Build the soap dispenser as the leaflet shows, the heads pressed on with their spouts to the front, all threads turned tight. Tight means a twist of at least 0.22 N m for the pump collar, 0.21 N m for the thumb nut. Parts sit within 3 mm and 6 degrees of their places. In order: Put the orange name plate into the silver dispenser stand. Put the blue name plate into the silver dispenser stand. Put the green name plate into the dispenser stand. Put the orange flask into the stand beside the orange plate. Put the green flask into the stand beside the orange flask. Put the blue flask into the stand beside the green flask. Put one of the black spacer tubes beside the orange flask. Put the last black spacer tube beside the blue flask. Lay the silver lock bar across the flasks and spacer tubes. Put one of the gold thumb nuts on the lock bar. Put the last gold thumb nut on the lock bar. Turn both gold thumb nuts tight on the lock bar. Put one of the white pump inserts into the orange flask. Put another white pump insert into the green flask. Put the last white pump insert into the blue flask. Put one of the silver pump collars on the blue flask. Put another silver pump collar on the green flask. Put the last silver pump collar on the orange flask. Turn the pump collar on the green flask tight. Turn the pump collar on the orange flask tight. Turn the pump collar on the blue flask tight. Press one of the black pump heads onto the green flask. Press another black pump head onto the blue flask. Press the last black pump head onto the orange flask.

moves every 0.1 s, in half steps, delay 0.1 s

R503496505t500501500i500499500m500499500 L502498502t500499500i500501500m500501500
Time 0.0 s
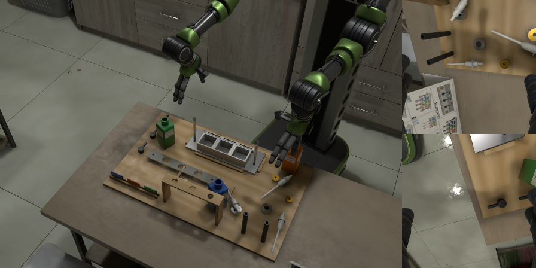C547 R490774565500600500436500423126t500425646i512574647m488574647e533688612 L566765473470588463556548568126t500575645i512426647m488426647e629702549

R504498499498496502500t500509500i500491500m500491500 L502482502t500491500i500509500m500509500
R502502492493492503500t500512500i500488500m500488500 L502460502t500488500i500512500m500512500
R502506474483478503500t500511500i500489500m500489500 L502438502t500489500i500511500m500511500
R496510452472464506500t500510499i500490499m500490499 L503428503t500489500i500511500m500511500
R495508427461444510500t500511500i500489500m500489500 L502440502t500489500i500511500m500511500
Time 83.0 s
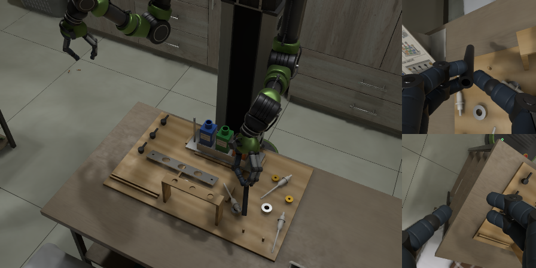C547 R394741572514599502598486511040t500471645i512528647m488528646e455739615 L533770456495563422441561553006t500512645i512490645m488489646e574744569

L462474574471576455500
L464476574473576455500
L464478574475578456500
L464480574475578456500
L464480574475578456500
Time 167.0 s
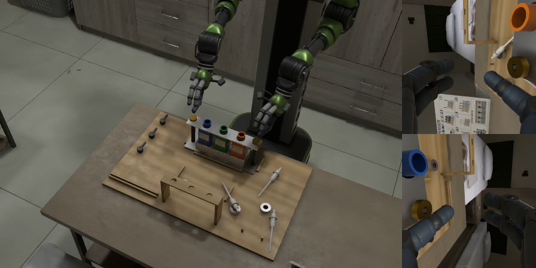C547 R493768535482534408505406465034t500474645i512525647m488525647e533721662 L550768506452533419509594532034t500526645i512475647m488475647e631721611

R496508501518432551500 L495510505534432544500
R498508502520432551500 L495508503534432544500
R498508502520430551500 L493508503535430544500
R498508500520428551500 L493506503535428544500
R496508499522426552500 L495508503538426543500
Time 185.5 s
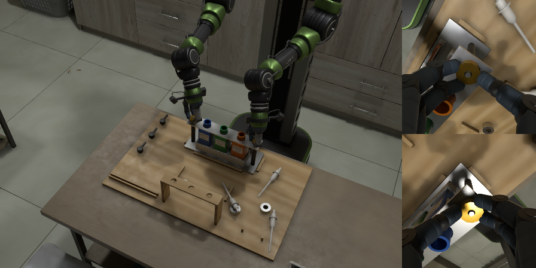C547 R493782534499600504460496592015t500484643i512514645m488518646e519714628 L547782506501600506506505400014t500517643i512482646m488489645e605713584

R505496503502524502500 Lt500494498i500506498m500503499
R505496503502542502500 L508496502500496500500t500501500i500499500m500499500
R505496503500542502500t500524489i500482492m500473487 L508496502500490500500t500502500i500498500m500498500
L508496502500480502500t500503500i500497500m500498500
L508498502498466502500t500503500i500496500m500497500
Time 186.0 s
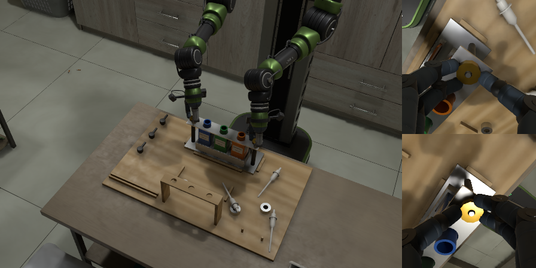C547 R492782534500600505478495598015t500483643i512513645m488518646e521715630 L548782506500600506510506401021t500520644i512480647m488485646e605713583

L508498500498456500500t500506501i500495500m500491500
L506500499498464500500t500507501m500489500
R508498502502502500500 Lt500506501i500498500m500490501
Rt500523490i500483493 Lt500501501m500496501
hold
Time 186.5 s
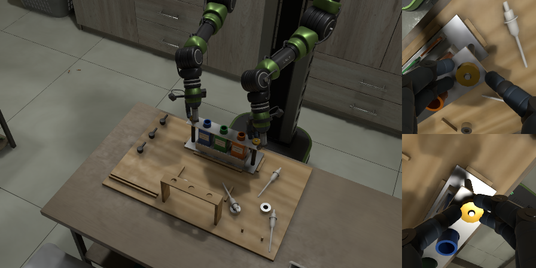C547 R492782534500600505479495598015t500483644i512513645m488518646e521715629 L548782506499600505531505405036t500527645i512475647m488474647e603712582

Lm500501500
hold
Rt500522490i500484493m500474488
hold
L506498501
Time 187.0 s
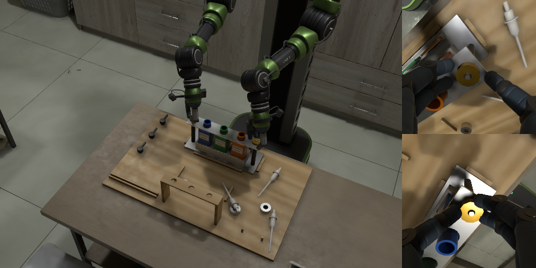C547 R492782534500600505479495598015t500483644i512513646m488518646e521714629 L548782506499600505531505405035t500527646i512475647m488475646e603712582

Rt500521491m500475488
hold
hold
R505498503502526500500 L504498501500502500500t500495500i500504500m500504500
R505498503502544500500 L504498499500504500500t500494500i500505500m500510500
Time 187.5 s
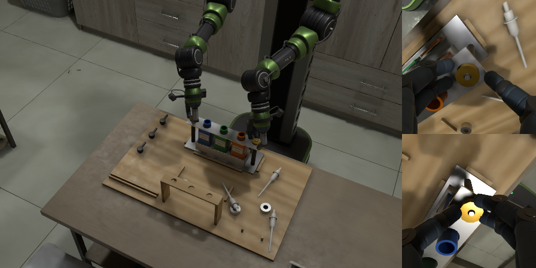C547 R492782534500600505485495599016t500483644i512513646m488518646e521715629 L548782506499600505530505405032t500526646i512477647m488476646e603712582

R505498503500544500500i500485494 L504498501500506500500t500499500i500505500m500505500
Rt500521491i500488495 L504498501500506502500i500505500m500505500
Rt500520491i500491496 L503498503500508502500i500505500m500499500
R512496501t500518492i500493497 L504498501500510502500t500490497i500505498m500506498
Rt500518493m500475489 L504498501500512500500t500478492i500512495m500513495
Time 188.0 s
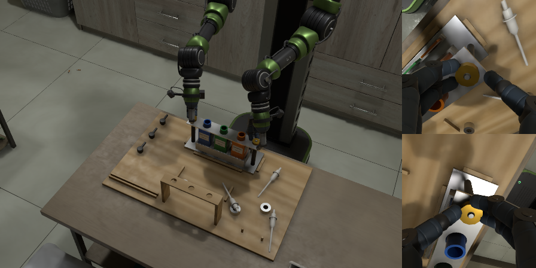C547 R492782534501600504501496600014t500483644i512510645m488518646e522715631 L548782506499600505525505403027t500526646i512481647m488481646e604712582

Rt500517493i500494498m500476489 L504498501500514500500t500468486i500520491m500522491
L504498501500522500500t500466484i500523490m500524490
Rt500516493i500495497 L502498502502528500500t500466484
L502496502502526502500m500523490
Rt500515494i500495498m500477490
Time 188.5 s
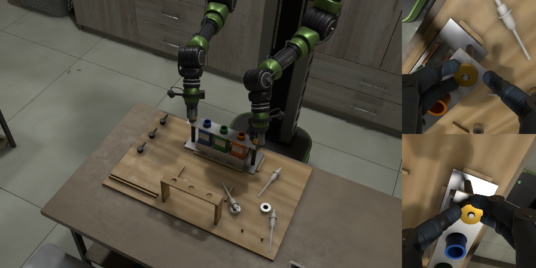C547 R492782534501600505501495600014t500483644i512510645m488519646e522715631 L548782506500600505510505401016t500517643i512482646m488485645e605713583

Rm500476489 L506496499t500474487i500522490m500521491
Rt500516494 Li500523490
Rt500517493i500494497m500475488
hold
hold
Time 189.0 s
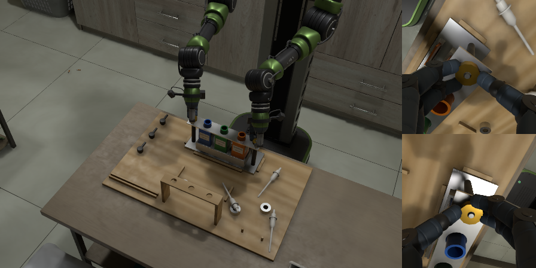C547 R492782534501600505501495600014t500483644i512510645m488519646e522715631 L548782506500600506508506401016t500517643i512482646m488486645e605713584

Rt500516494i500495498m500476489
hold
hold
hold
hold
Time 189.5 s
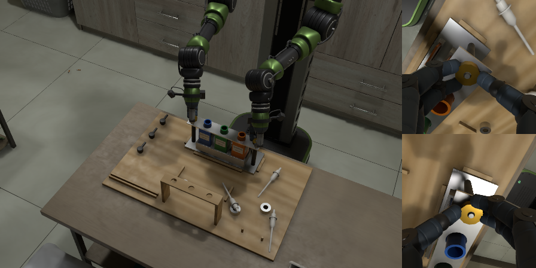C547 R492782534501600505501495600014t500483644i512510645m488519646e522715631 L548782506500600506508506401016t500517643i512482646m488486645e606713584

Rt500515494i500496498
hold
hold
hold
Ri500497499
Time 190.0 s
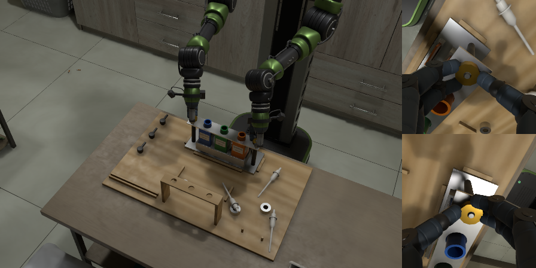C547 R492782534501600505501495600014t500483644i512510645m488519646e522715631 L548782506500600506508506401016t500517643i512482646m488486645e606713584

hold
hold
hold
hold
Rt500514495 Li500524489
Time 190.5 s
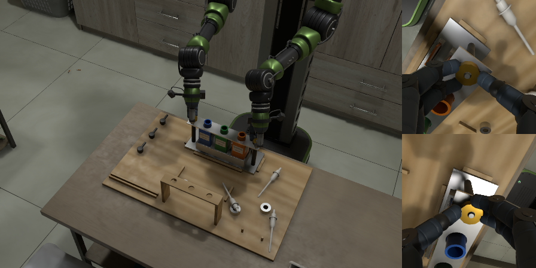C547 R492782534501600505501495600014t500483644i512510645m488519646e522715631 L548782506500600506508506401016t500517643i512482646m488486645e606713584

hold
hold
Rm500477489
Rt500508497i500499499m500487495 L506496501500510500500
R510498500502498502500t500501500i500499500m500499500 L506496501500532500500
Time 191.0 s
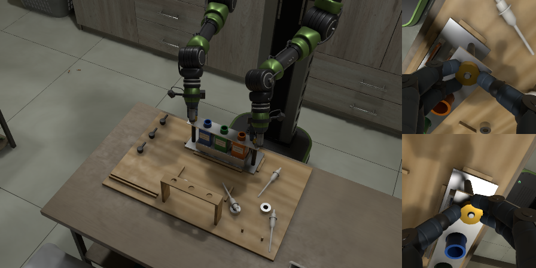C547 R492782534501600504501496600015t500483644i512510645m488519646e522715631 L548782506500600506507506400016t500517643i512482646m488486645e606713584

R510496502502494502500t500499500i500501500m500501500 L504496501500542500500
R510496502502486500500t500497500i500503500m500502500 L506496499498534500500
R510496502502468500500t500496500i500504500m500502500
R510496502502442500500t500493500i500511500m500505500
R510498502502418502500t500492501i500514501
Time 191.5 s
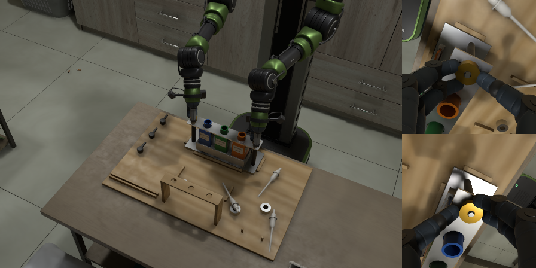C547 R493782534500600505479495598027t500477645i512518646m488524647e521715630 L548782506501600505488505401015t500516643i512481646m488487645e607714585

R508498502500404502500t500496501i500514501m500502500 Lt500476488i500526488m500517491
R504500501500414500500i500508501
R502498500498444500500i500501500
Ri500498500
hold
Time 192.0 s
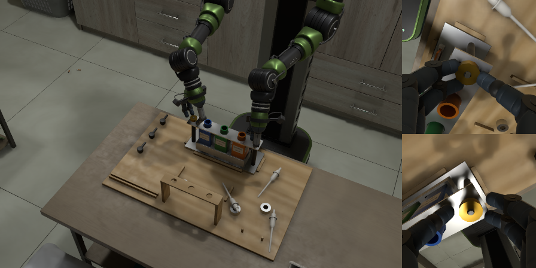C547 R493782534497600504438495578035t500474646i512526647m488525647e518712625 L548782506501600505488505401015t500516643i512481646m488487645e607714585

hold
hold
hold
hold
R504498501
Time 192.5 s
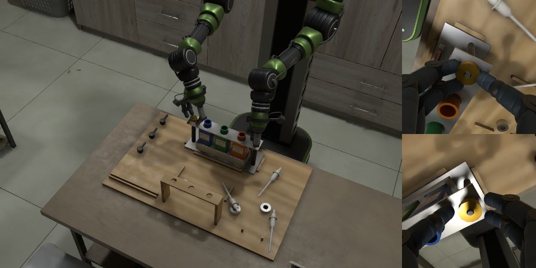C547 R493782534497600504438495578034t500474646i512525647m488525647e518712625 L548782506501600505488505401015t500516643i512481646m488487645e607714585

hold
hold
R506496501t500505500i500495500m500495500 L506496499500524500500
R506496501502504500500 L506496499500544500500
Rt500505500i500495500m500495500 L506496499500544500500
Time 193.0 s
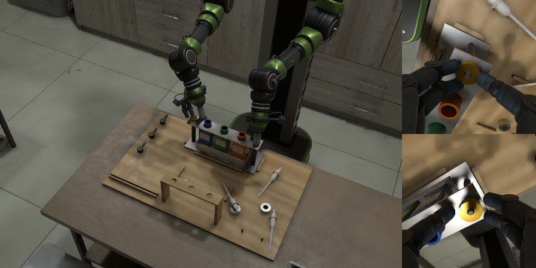C547 R494782534497600504438495579028t500478646i512522647m488522647e518712625 L548782506501600505479506402015t500516643i512481646m488488645e608714585

R503498503500506500500t500505500i500495500m500495500 Lt500476489m500516493
R503498503500508502500t500505500i500495500m500495500
R503498503500510500500t500503499i500498499m500498499
R504498501500512500500t500513494i500491496m500490496
R502498500500514500500t500523488i500483493m500482492 Lt500477489i500527487
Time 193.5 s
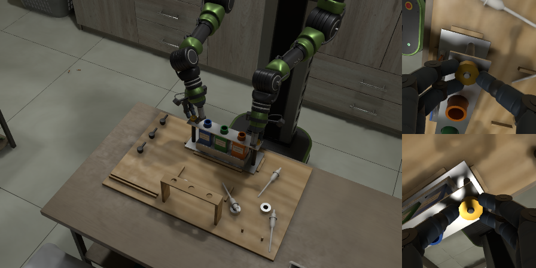C547 R494782534498600505444495583019t500483645i512518646m488518646e518713626 L548782506502600505468505405015t500516643i512481646m488488645e609714585

R502498500500522500500t500518492i500487495m500486495
R502496500500528502500i500487495m500486494
R502496502500524502500t500519491i500484494m500483494
Rt500521490i500483493m500482493
Rt500524488i500481492m500480492
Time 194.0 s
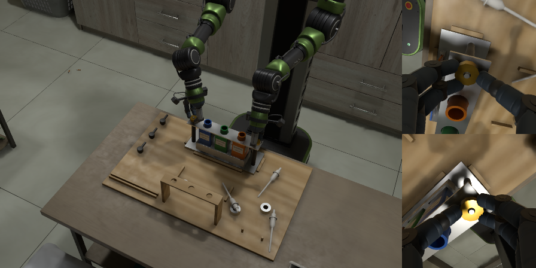C547 R494782534498600505457494590016t500484644i512516645m488517646e519714627 L548782506502600505468505405015t500516643i512481646m488488645e609715585

Rt500526486i500480491m500479491
hold
R503496503500504500500t500525487 Lt500482492i500521491m500512495
R502496502500524500500 L506496499500500500500t500494498i500508498m500504499
R502496502500542500500 L506496499500498500500t500501500i500499500m500499500
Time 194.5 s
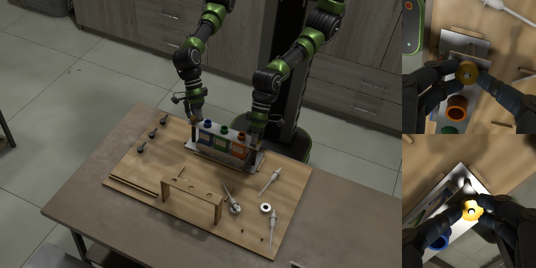C547 R493782534498600505463494593016t500484644i512516645m488517646e520714628 L548782506502600505469506405017t500517643i512480647m488487645e609715585

R502496502498540500500 L506496499500490500500t500502500i500498500m500498500
R503496503 L506496499500480500500t500503500i500498500m500497500
R505496503500510500500 L506496499500456500500t500504500i500497500m500497500
L506496501500432500500m500498499
L506498501498414498500t500501500m500499499
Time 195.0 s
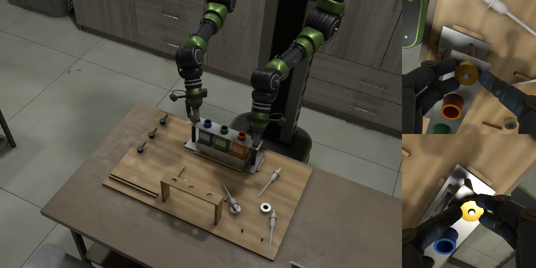C547 R493782534499600505475495597016t500484644i512516645m488518646e521714629 L548782506500600506490506401025t500521644i512476647m488482646e607714584

L506498501498412498500i500500499m500499499
L504498501498436500500
Ri500482492 Lm500501500
hold
hold
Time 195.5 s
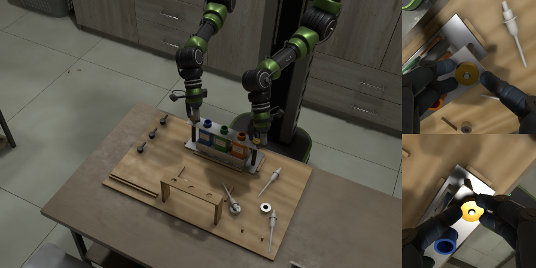C547 R493782534499600505475494597016t500484644i512516645m488518646e521714629 L549782505498600505530505405026t500521644i512476646m488481645e603712582

hold
hold
hold
L503500505
Lm500502500
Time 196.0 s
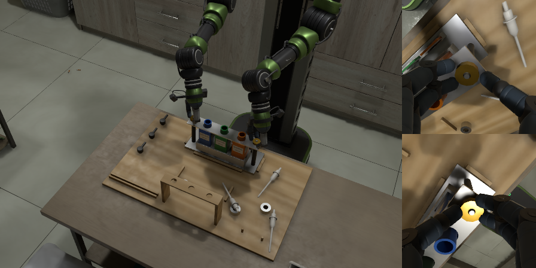C547 R493782534499600505475494597016t500484644i512516645m488518646e521714629 L549782506499600505530505405026t500521644i512476646m488481645e603712582

hold
Lm500501500
hold
Lm500500499
R505496503500506500500t500524488m500478490 Lt500500502i500502501m500498501
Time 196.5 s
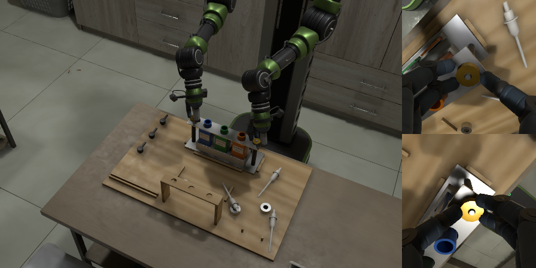C547 R493782534499600505475494597016t500484644i512516645m488518646e521714629 L549782506499600505530505405025t500521644i512476646m488482645e603712582

R503496503500526500500 L504498501t500499502i500508501
R503496503500544500500 L504496501500502500500i500504501m500497502
R503496503500542500500 L504496501500504500500t500496501i500505500m500498501
L504498501500506500500t500495498i500504498m500504499
R507496504500512500500m500475489 L504498501500508500500t500486494i500512496m500513496
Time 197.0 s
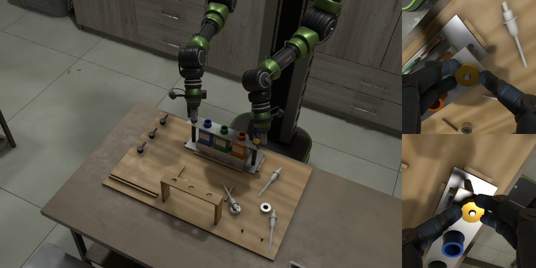C547 R493782534500600506496494600015t500484644i512514645m488519646e522715630 L549782506499600505528505404021t500519645i512481647m488481646e604712582

L503498503500510500500t500484493i500514495m500514495
L503496503500512500500t500483493i500515495m500514496
Ri500485494 L503496503500514500500t500481491i500517493m500515494
L503496503500522500500t500478489i500519492m500517493
L502496502500530500500t500475487i500521491m500519492
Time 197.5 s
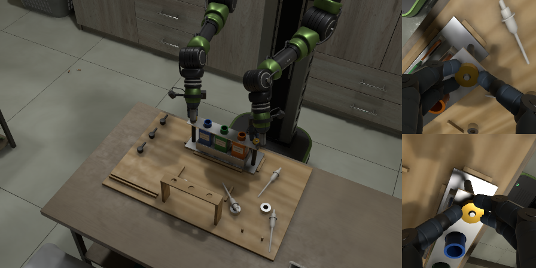C547 R492782534500600505497495600015t500484644i512513645m488519646e522715630 L549782506500600506518505402018t500517644i512482646m488483646e604713583

L503496503500526502500t500473486i500523490m500521491
Rt500523489i500487494 Li500524490
Li500525489
Rt500522489i500488494m500476489 Lm500518492
hold
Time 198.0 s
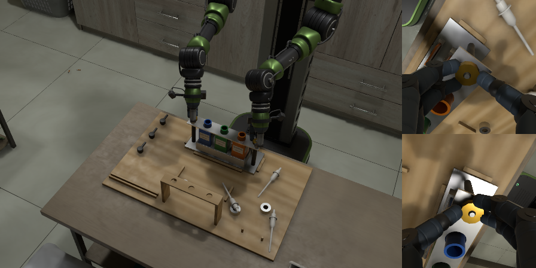C547 R492782534500600505497495600015t500484644i512513645m488519646e522715630 L548782506500600506509506401016t500517644i512482646m488485645e606713584

R509496504500504500500 L506496501500504500500t500475487i500524489m500517492
R509496504500522500500 L506496501500524500500
R509496504500538500500 L506496501500542500500
R510496502500536500500 L506496501500540500500
Rt500522489m500475488 Li500526488
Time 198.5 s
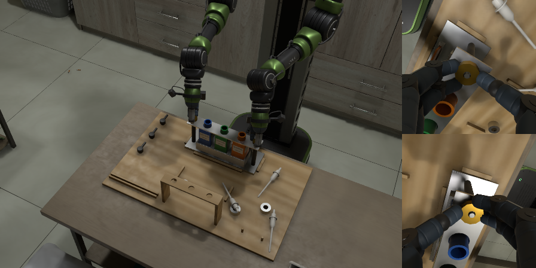C547 R492782534501600505513495599014t500485643i512511644m488519646e523715631 L548782506501600506492506401015t500516643i512481646m488486645e607714584

hold
hold
R512496501500502498500t500522489m500473488
hold
hold
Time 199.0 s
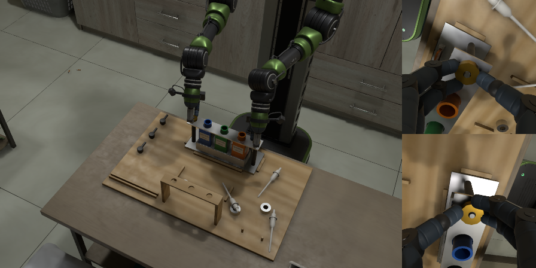C547 R492782534501600505516494599013t500485643i512511644m488520646e523715631 L548782506501600506489506401015t500516643i512481646m488487645e607714585

R512496501500500500500t500518492i500492496m500479491 L508496502500526500500
R512496503500496500500t500506498i500497499m500492498 L508496502500544500500
R514494501500490500500t500499500i500501500m500501500 L508496500498544500500
R514494501500478500500t500498500i500502500m500502500 Li500528487m500514494
R514496503500446498500t500497500i500503500m500503500
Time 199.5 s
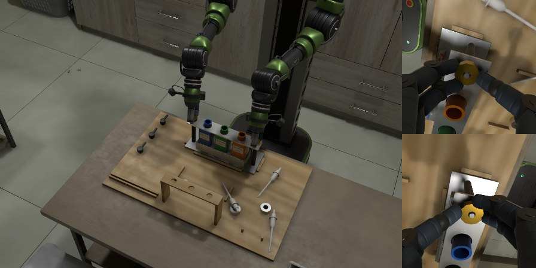C547 R492782534500600505508495600018t500482644i512513645m488522646e522715631 L548782506502600505469505405015t500516643i512480646m488487645e609715585

R514496503500410498500t500497500i500504500m500504500
R514498503500384498500t500494501i500510501
R512498503500380500500t500493501i500512501m500501500
R508498500498414500500i500512501
R504498499498454500500t500497501i500506501 L508496500500502500500
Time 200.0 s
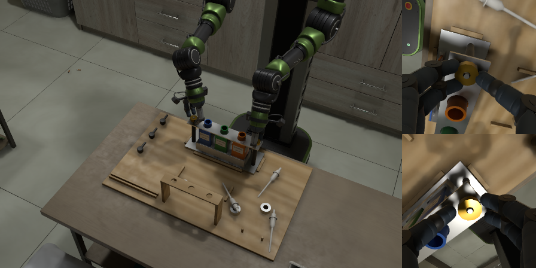C547 R494782535497600504440495580035t500474645i512526646m488525646e519713626 L548782506502600505468505405015t500516643i512481646m488487645e609714585

R502498500i500501501 Lt500476488m500516493
Ri500498500
Ri500498500
Rt500504500i500496500m500496500
R503498503500504500500t500510500i500490500
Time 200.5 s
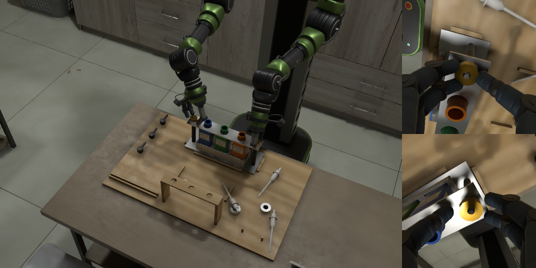C547 R494782534497600504438495578034t500474645i512525646m488524646e518713625 L548782506502600505468505405015t500516643i512481646m488487645e609715585

Rt500505500i500495500m500496500
R503498503500506500500t500505500i500495500m500496500
R503498503500506500500t500500499i500496500m500496500
R503498503500508500500t500501500m500496500
R503498503500510500500t500506498i500496499m500497499
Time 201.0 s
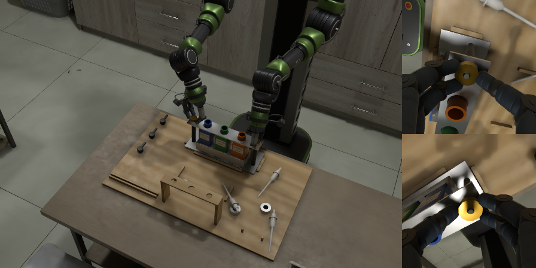C547 R494782535497600504441495581022t500480645i512518647m488519647e518713626 L548782506502600505468505405015t500516643i512481646m488487645e609715585

R502498500500512500500t500518493i500488495m500488496
R502498500500514500500t500528486i500480491m500480492
R504496501500522500500t500528486i500479491m500479491
R503496503500528502500
R502496502500524502500t500526487
